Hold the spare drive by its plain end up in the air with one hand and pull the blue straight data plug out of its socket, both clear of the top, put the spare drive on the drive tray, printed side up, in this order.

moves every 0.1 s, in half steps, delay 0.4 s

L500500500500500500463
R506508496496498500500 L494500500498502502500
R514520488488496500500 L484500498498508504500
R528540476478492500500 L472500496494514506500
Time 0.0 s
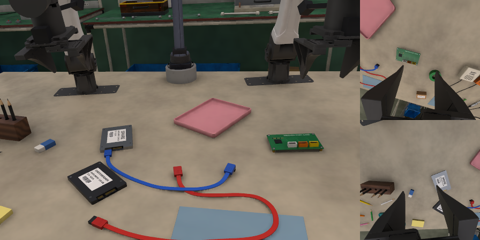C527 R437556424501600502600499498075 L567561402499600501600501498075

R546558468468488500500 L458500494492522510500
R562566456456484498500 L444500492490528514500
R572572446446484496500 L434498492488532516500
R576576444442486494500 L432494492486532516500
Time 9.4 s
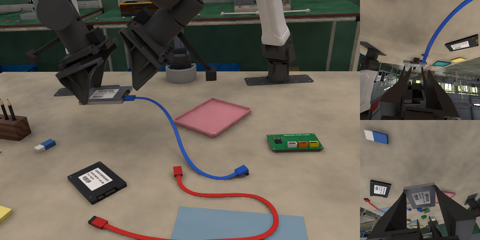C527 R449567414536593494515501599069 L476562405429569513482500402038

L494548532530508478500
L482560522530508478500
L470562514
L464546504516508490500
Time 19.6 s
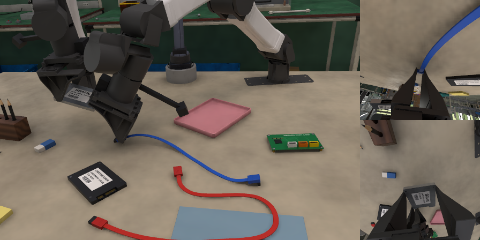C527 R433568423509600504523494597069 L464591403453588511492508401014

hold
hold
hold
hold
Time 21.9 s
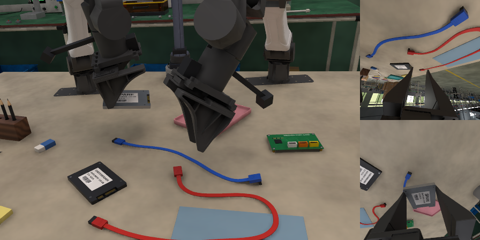C527 R466570411519598510475495597069 L508576363450584479536499407032

R640538536508444482500
R634544540508444482500
R624550544508448484500
R608552548506454484500
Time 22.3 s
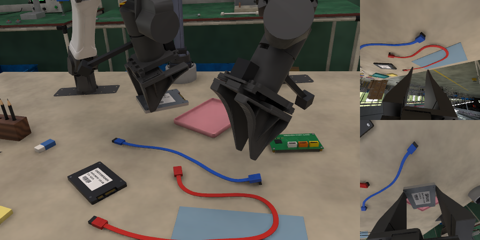C527 R487573412523596516450498586069 L523575357453584473547498412032

R582550542506464488500
R562546530504474488500
R542534516
hold
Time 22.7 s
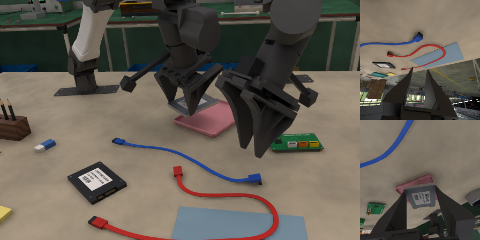C527 R505579418524594524430499572069 L523575356452584473547498412032

R514520504502494496500
hold
R504518506
R502510498500498496500
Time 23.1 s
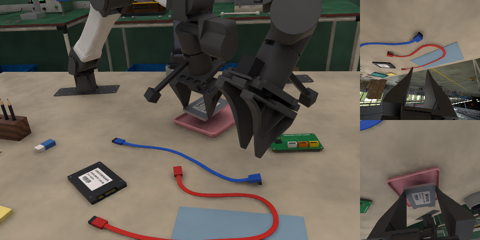C527 R512583421525593526424502565069 L523575356452584473547498412032

R500502490498500492500
R498508490
R498510494
R498506496
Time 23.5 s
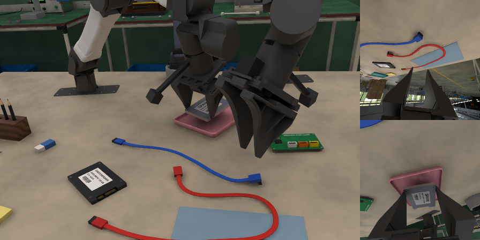C527 R512583421526593526423504564069 L523575356452584473547498412032

R496508498500500494500
R494524502504500498500
R494542504506500502500
R492548504508500504500
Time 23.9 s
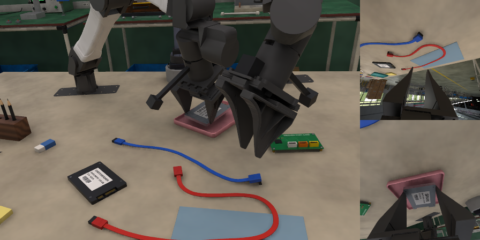C527 R511587421525593526424503564069 L523575356452584473547498412032

hold
R492546504
hold
R492544504506500506510
hold
R492540504
R496522500504500502500
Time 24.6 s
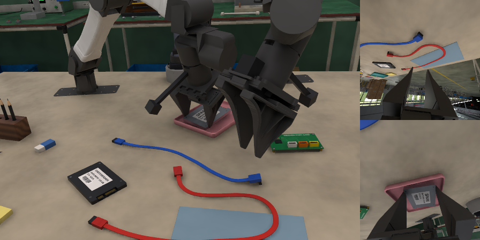C527 R511589421526593527424502564069 L523575356452584473547498412032

R498500498502500500500
R500468496500500498500
R500436494
R498420496502500500500
R494420500506500504500
R486448508
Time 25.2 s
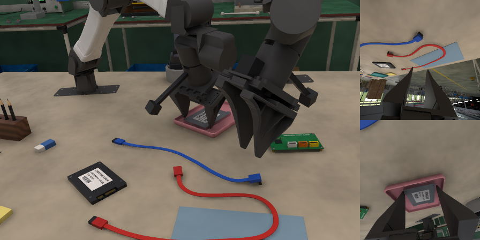C527 R510589421526593527424502565075 L523575356452584473547498412032

R478482516512500512500
hold
hold
hold
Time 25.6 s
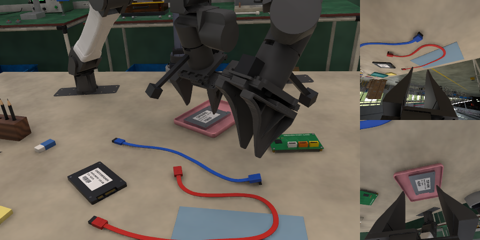C527 R512575419529593524424507564075 L523575357452584473547498412032

R496512500
hold
hold
hold
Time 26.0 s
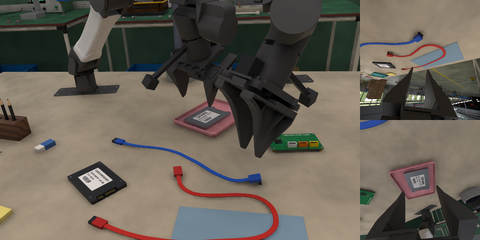C527 R510576421524593528424500565075 L523575357452584473547498412032

hold
hold
hold
hold
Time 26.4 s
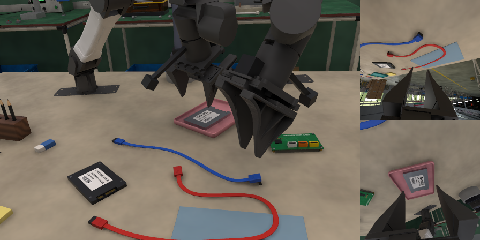C527 R510576421524593529424500565075 L523575357452584473547498412032

hold
hold
hold
hold
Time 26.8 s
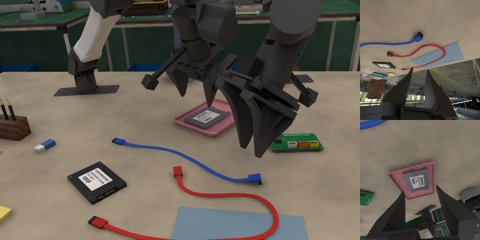C527 R510576421524593529424500565075 L523575357452584473547498412032

done
